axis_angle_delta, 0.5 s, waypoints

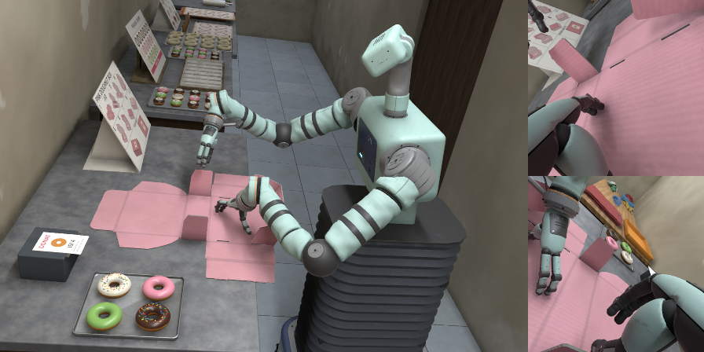R 570 -144 930, 8 13 -99, 36 92 15, 29, tips 13 18 104, 17 60 106, 4 60 105. L 472 4 797, 1 0 -100, -60 80 0, 81, tips 14 32 89, 18 -110 89, 4 -114 89. Base. Camera 613 1311 1676, -14 -87 -47, -99 9 13

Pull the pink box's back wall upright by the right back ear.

right position: -0.1 -0.8 -1.6; rotation: -0.46 -0.39 0.80 20.1; gripper: 3.0; thumb: 0.0 0.0 0.0; index: 0.0 0.0 0.0; middle: 0.0 0.0 0.0
left position: 0.0 0.1 -1.1; rotation: 0.74 0.67 0.04 3.1; thumb: 0.0 0.0 0.1; index: 0.0 0.3 0.2; middle: 0.0 1.0 0.8
base: 0.0 0.0 0.0
